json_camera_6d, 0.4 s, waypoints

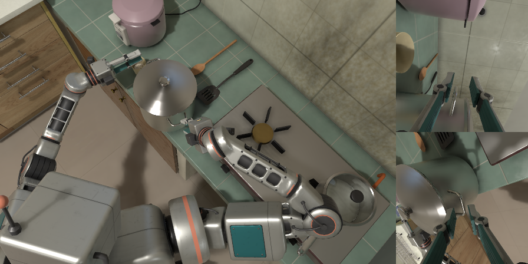R -40 -20 1046, -38 -20 90, 27 91 31, 26. L -249 -305 1186, 85 -48 22, 9 -28 -96, 32. Camera 1195, 4 -33 -94
{"right": {"position": [-0.040, -0.020, 1.046], "rotation": [0.884, -0.363, 0.294, 0.270, 0.911, 0.312], "gripper": 0.026}, "left": {"position": [-0.249, -0.305, 1.186], "rotation": [-0.520, -0.833, 0.190, 0.092, -0.276, -0.957], "gripper": 0.032}}

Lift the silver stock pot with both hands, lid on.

{"right": {"position": [-0.048, -0.017, 1.047], "rotation": [0.865, -0.386, 0.320, 0.287, 0.904, 0.315], "gripper": 0.026}, "left": {"position": [-0.243, -0.307, 1.198], "rotation": [-0.536, -0.803, 0.262, 0.044, -0.337, -0.941], "gripper": 0.032}}
